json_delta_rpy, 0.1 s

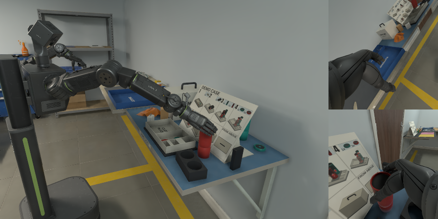R 542 -752 958, 72 -2 -69, -1 -100 2, 80, tips 12 -7 104, 18 86 105, 4 86 106, -10 86 102, -23 83 88. L 342 329 1068, 14 -11 -98, -75 64 -18, 71, tips 13 3 104, 20 -81 106, 5 -81 106, -9 -34 56, -18 -33 50. Base. Camera -160 -1262 1357, 61 71 -36, 77 -64 3

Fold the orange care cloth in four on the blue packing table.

{"right": {"position": {"x": 0.0, "y": 0.1, "z": 6.9}}}
